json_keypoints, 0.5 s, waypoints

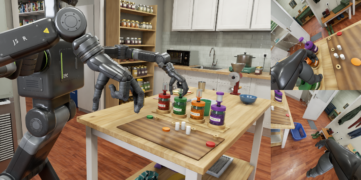R 415 -363 316, 0 0 -100, 97 26 0, 91, tips 15 -6 124, 24 100 125, 6 100 125, -10 41 66, -21 39 60. L 522 414 187, -1 0 -100, -99 14 1, 50, tips 15 -14 124, 24 -79 125, 6 -80 125, -10 -40 66, -21 -39 59. Base. Camera 596 -880 480, -24 95 -21, 97 25 3
{"right": {"points": [415.7, -363.3, 435.8, 362.0, -377.4, 315.9, 468.9, -349.0, 315.7], "thumb": [14.8, -5.8, 124.3], "index": [23.8, 99.7, 125.1], "middle": [5.9, 99.8, 125.0], "ring": [-10.0, 40.7, 66.0], "little": [-21.1, 39.2, 59.9]}, "left": {"points": [523.3, 413.3, 307.3, 487.6, 418.5, 187.6, 557.0, 408.5, 187.1], "thumb": [14.7, -14.3, 124.2], "index": [24.1, -78.9, 125.1], "middle": [6.4, -79.8, 125.2], "ring": [-9.8, -40.2, 66.0], "little": [-21.0, -39.5, 59.4]}, "base": [0.0, 0.0, 0.000]}

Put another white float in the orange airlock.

{"right": {"points": [416.6, -364.3, 435.2, 362.8, -378.4, 315.2, 470.2, -350.0, 315.1], "thumb": [14.8, -6.1, 124.6], "middle": [6.3, 100.3, 125.0], "ring": [-10.1, 40.7, 65.7], "little": [-20.9, 39.2, 60.0]}, "left": {"points": [598.9, 267.2, 236.9, 566.0, 280.4, 117.1, 630.9, 254.0, 116.8], "thumb": [14.7, -14.5, 124.2], "index": [24.6, -79.0, 125.0], "middle": [6.3, -80.2, 125.1], "ring": [-9.9, -40.1, 65.6], "little": [-21.4, -39.4, 58.9]}, "base": [-0.1, 0.0, 0.000]}
